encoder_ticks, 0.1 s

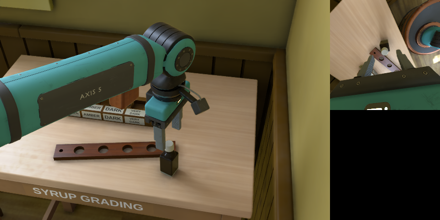R joints 35 -12 111 0 81 -106, 446 -269 129, 0 0 -100, -95 32 0, 62. Camera -159 -390 761, 72 15 -67, 19 -98 -1
2445,1909,3308,2046,2973,837,62

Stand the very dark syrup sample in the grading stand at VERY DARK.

2446,1914,3338,2046,2939,845,62
